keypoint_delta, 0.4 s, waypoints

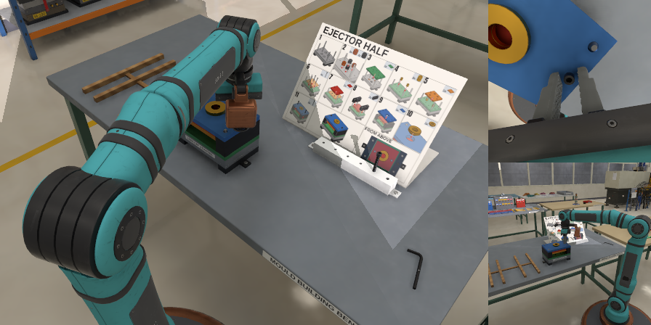R -11 651 844, 0 100 0, 100 0 9, 21. Base. Camera 793, 0 69 72, 100 -1 0

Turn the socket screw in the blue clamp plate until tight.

R500500501525500469474500528 B500500500
